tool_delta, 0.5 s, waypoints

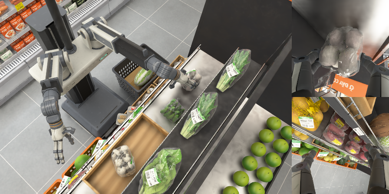R -353 1157 260, 18 77 -62, -12 -60 -79, 125, tips 0 -72 145, 12 71 147, -12 71 146. L 296 1128 661, 70 69 20, -47 23 85, 79, tips 0 56 146, 12 -40 147, -12 -41 148. Camera 1196, 3 90 44, 100 -3 0

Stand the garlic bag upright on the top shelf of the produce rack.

R500500499500502500501t500500500i500500500m500500500 L504502503500500500485t500489501i500514499m500501500
